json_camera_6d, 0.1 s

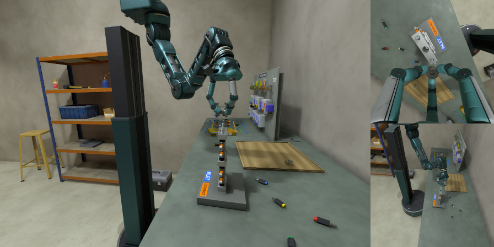R 129 -44 570, 3 98 20, -26 -19 95, 23, tips 0 -20 152, 17 10 152, -17 10 152. Base. Camera 342, -3 -98 -20
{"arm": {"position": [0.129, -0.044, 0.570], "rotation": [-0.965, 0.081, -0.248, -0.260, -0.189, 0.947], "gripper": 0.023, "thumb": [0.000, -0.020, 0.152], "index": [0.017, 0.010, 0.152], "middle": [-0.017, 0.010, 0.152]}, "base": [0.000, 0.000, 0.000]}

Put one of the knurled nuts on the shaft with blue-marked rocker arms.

{"arm": {"position": [0.125, -0.030, 0.566], "rotation": [-0.965, 0.082, -0.248, -0.260, -0.194, 0.946], "gripper": 0.008, "thumb": [0.000, -0.015, 0.150], "index": [0.015, 0.007, 0.152], "middle": [-0.013, 0.005, 0.150]}, "base": [0.000, 0.000, 0.000]}
